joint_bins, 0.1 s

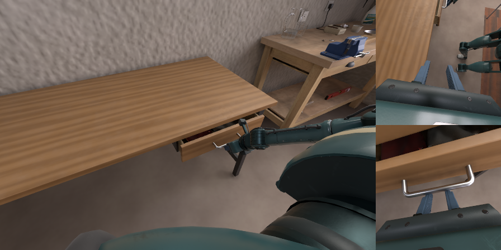R joints 37 76 -80 94 30 -22 -119, 441 -454 699, 57 -2 -82, -3 -100 0, 31. L joints 102 62 -86 96 -56 82 -59, 464 223 1086, 3 -56 -83, -99 7 -9, 41. Torso joints 370. Base. Head -29 43. Camera 102 -40 1303, 64 -35 -68, -48 -88 0

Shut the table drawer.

131 126 127 125 133 128 124 71 128 128 128 128 128 128 128 96 128 128 128 128 128 128
